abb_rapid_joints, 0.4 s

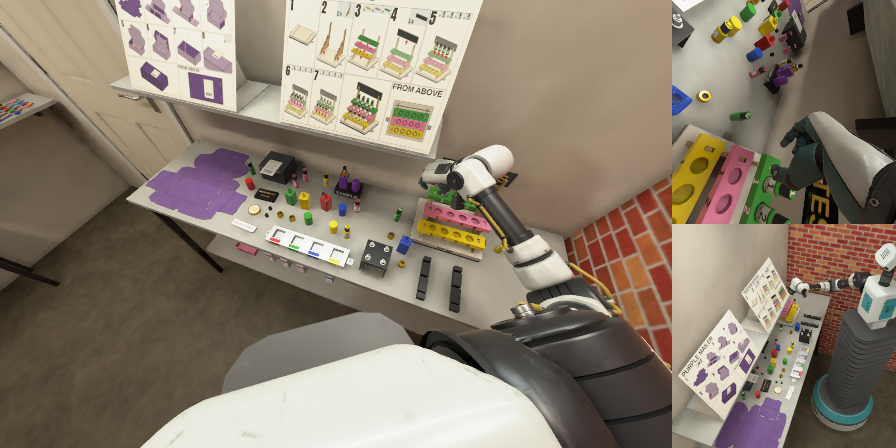R joints 4 51 108 49 -67 -35, 475 -447 181, 21 -38 -90, 76 65 -9, 17, tips 15 24 124, 15 69 125, 6 43 74, -10 40 66, -22 40 59. Torso joints 439. Base. Head -14 55. Camera 61 -24 711, 55 -14 -82, -24 -97 0
MoveAbsJ [4.4,50.8,108.2,48.5,-66.5,-35.3], vmax, fine, tool0;
g_MoveTo 17.2;
Set_thumb [15.1,24.2,124.0];
Set_index [15.4,69.4,125.5];
Set_middle [6.4,43.3,74.2];
Set_ring [-9.9,40.0,66.0];
Set_little [-21.7,39.6,59.3];
Set_torso [439.3];
Set_base [0.0,0.0,0.0];
Set_head [-14.0,55.1];

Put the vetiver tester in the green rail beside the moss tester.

MoveAbsJ [7.3,21.0,105.3,0.7,-71.3,-14.0], vmax, fine, tool0;
g_MoveTo 17.0;
Set_thumb [15.0,24.3,124.0];
Set_index [15.6,69.1,125.1];
Set_middle [6.4,43.5,74.0];
Set_ring [-9.9,40.0,65.9];
Set_little [-21.5,39.6,59.3];
Set_base [0.0,0.2,0.0];
